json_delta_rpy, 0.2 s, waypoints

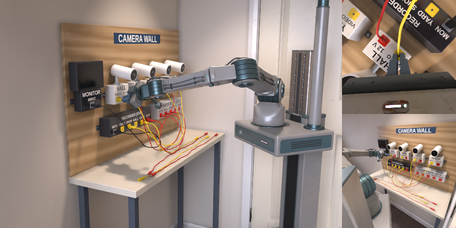R 708 -168 297, 39 -87 -29, 51 47 -72, 5. Base. Camera 1074 1420 542, -34 -92 -19, -94 35 0

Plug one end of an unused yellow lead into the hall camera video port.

{"arm": {"position": {"x": -1.4, "y": 1.7, "z": -0.1}, "grip": 0.28}}
